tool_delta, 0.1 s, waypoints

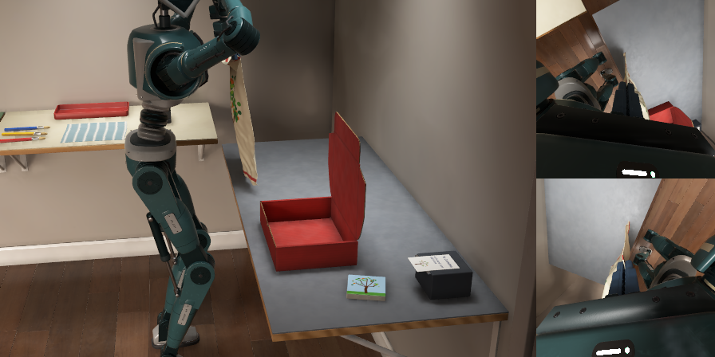R -109 517 2336, 14 99 2, -73 11 -68, 2. L -140 513 2611, 14 99 1, 88 -12 -47, 2. Base. Camera 996, 0 38 93, 100 1 0

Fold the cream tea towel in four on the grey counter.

R500499500500500500498 L500501501500500500498 B500500500
